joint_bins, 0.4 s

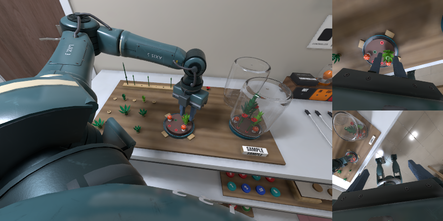R joints 154 13 -126 73 -28 100 -136, 408 -85 1274, 0 0 -100, 0 -100 0, 110. L joints 106 63 -115 116 -88 78 58, 404 282 905, 0 0 -100, 13 -99 0, 31. Torso joints 365. Base. Head 47 44. Camera 86 60 1296, 49 52 -70, 73 -69 0

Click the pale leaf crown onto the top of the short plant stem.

128 128 128 128 128 128 128 255 128 128 128 128 128 128 128 106 128 128 128 128 128 128
